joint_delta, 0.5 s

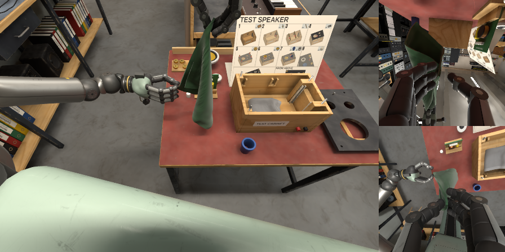R joints 153 -2 -135 83 -24 69 -80, 512 65 1216, -3 17 -98, 14 -97 -18, 0, tips 0 -3 143, 23 18 146, 0 12 149, -23 17 146. L joints 80 67 -118 99 22 49 -16, 534 171 971, 17 -98 -4, 98 17 -1, 22, tips 0 20 145, 23 -19 147, 0 -19 146, -23 -19 147. Torso joints 692. Base. Camera 122 18 1405, 52 12 -85, 23 -97 0

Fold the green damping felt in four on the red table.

Rt500515491i500500500m500479491r500500500 L494477509506496472498501t500500500i500500500m500500500r500500500 B500500500
